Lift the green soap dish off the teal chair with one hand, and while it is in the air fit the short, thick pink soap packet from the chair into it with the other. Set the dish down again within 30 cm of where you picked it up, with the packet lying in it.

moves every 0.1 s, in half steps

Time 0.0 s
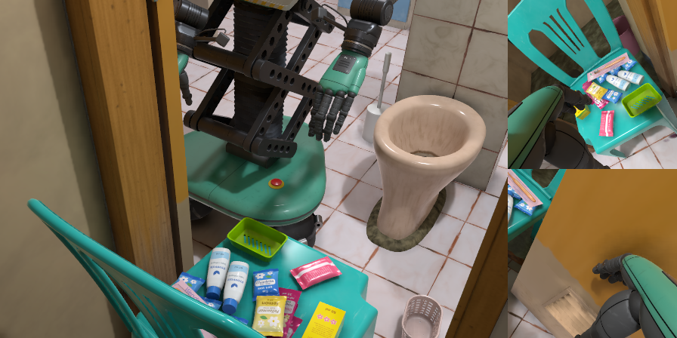C538 R453662513500600501444500417096t515488623i521606624m504606625r487607622l472604602e442628615 L538641476499600499556501583096t515512623i521394624m504394625r487393622l472396602e602579562

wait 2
Ri501500500r500489501l500498501
Ri502500500m501500500r500458494l502476507
Rm502500500r502436467l506446496
Rm502500500r503447447l507438468
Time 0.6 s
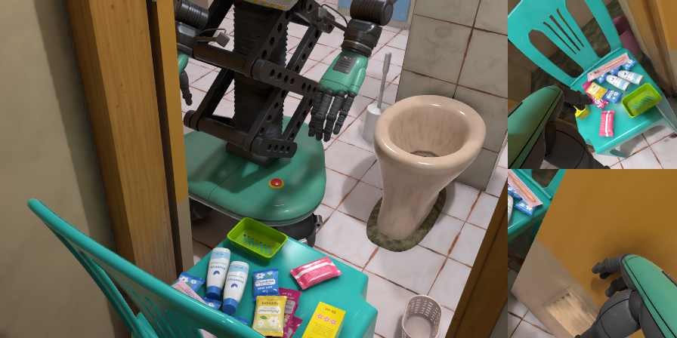C538 R453662513500600501444500417096t515488623i523605624m505606625r488565615l474579609e442628615 L538641476499600499556501583096t515512623i521394624m504394625r487393622l472396602e602579562

Ri501500500r502475452l504460454
hold
Rl501500485
Rr500500498l501500497
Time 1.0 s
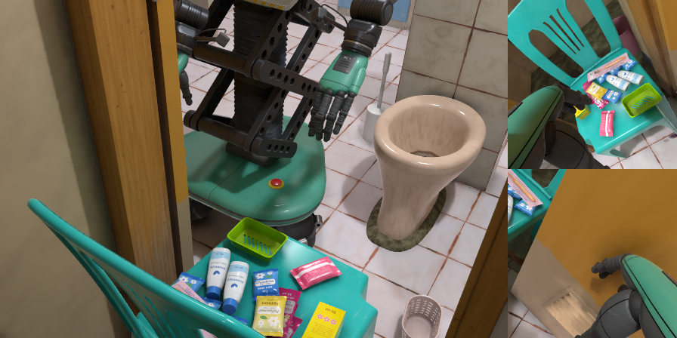C538 R453662514500600501444500417096t515488623i524605624m506606625r490540567l478539564e442628615 L538641476499600499556501583096t515512623i521394624m504394625r487393622l472396602e602579562

Rl501500498 Lm500502500
Li498500500m500519499r500511501l500502501
Rr500500499l500500498 Li496500500m500544485r500542494l502524507
Rl500500498 Li495500500m501556462r502564467l506554496
